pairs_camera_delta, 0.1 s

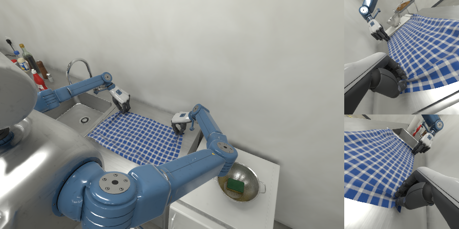R 44 124 1364, -3 68 73, -89 -35 29, 0, tips 20 51 179, 34 71 178, 9 72 179, -14 57 94, -30 55 84. L -385 -29 1497, -2 70 71, -90 -33 30, 0, tips 23 -60 173, 34 -78 176, 8 -78 175, -15 -61 80, -31 -60 72. Camera 1149, 3 -69 -72

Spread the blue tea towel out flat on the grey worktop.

R: position x=-3 y=+6 z=+6 rotation rx=+0.3 ry=-0.6 rz=+0.4 thumb thumb_x=+5 thumb_y=+41 thumb_z=-17 index index_x=-5 index_y=-17 index_z=-7 middle middle_x=-2 middle_y=-18 middle_z=-10 ring ring_x=+0 ring_y=+0 ring_z=-4 little little_x=+1 little_y=+1 little_z=-4 | L: position x=-1 y=+6 z=+4 rotation rx=-0.1 ry=-0.2 rz=+0.3 thumb thumb_x=+1 thumb_y=-22 thumb_z=-9 index index_x=-3 index_y=+13 index_z=-5 middle middle_x=+0 middle_y=+11 middle_z=-5 ring ring_x=+0 ring_y=+0 ring_z=+0 little little_x=+1 little_y=+0 little_z=+0
